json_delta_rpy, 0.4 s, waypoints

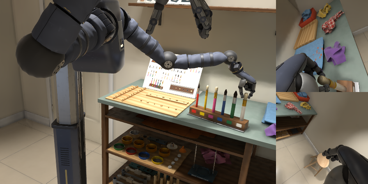R 316 -469 582, 0 0 -100, 100 0 0, 96, tips 15 -12 123, 21 106 124, 4 106 125, -13 107 122, -28 104 102. L 743 263 189, 2 1 -100, -100 5 -2, 7, tips 15 -31 124, 16 -62 126, 7 -44 66, -10 -41 59, -21 -41 53. Base. Camera 282 -1073 643, -7 94 -33, 100 9 3

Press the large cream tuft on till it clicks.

{"right": {"position": {"x": -0.1, "y": 0.0, "z": 0.1}, "rotation": {"roll": 0.0, "pitch": -0.1, "yaw": -0.8}}, "left": {"position": {"x": -4.0, "y": -2.3, "z": -0.8}, "rotation": {"roll": -0.4, "pitch": -1.3, "yaw": 0.0}, "grip": 0.29, "thumb": {"thumb_x": -0.1, "thumb_y": 17.2, "thumb_z": -0.1}, "index": {"index_x": 0.1, "index_y": -17.2, "index_z": -0.1}, "middle": {"middle_x": 0.0, "middle_y": 1.0, "middle_z": 3.0}, "ring": {"ring_x": 0.0, "ring_y": 1.0, "ring_z": 4.0}, "little": {"little_x": 0.0, "little_y": 1.0, "little_z": 2.0}}, "base": {"forward": 0.0, "left": 0.2, "turn_left": 0.0}}
